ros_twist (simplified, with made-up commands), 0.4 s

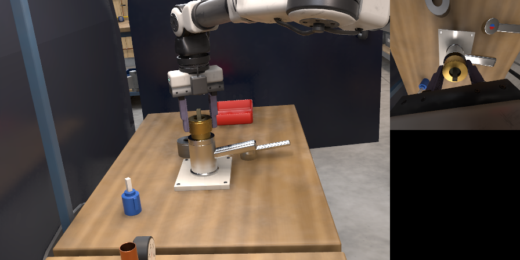R 757 -82 125, 0 0 -100, -94 -34 0, 51. Base. Camera 598 829 431, 17 -93 -33, -98 -15 -10

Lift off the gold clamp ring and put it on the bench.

twist: {linear: {x: 0.001, y: -0.001, z: 0.059}, angular: {x: 0.00, y: 0.00, z: 0.00}}
gripper: {position: 0.036}
cmd_vel: {linear: {x: 0.000, y: 0.000}, angular: {z: 0.000}}
